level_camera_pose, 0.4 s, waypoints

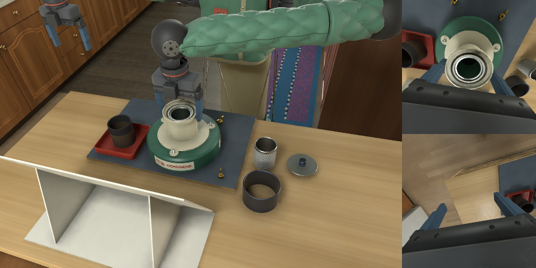R -438 439 917, 0 100 0, 94 0 -34, 110. L -87 522 647, 0 100 0, 94 0 -34, 97. Camera 663, -4 68 73, 100 6 0
R390610479500600500594500466110 L478631412500600500594500466097

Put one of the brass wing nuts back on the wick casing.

L478628411500600500594500466110
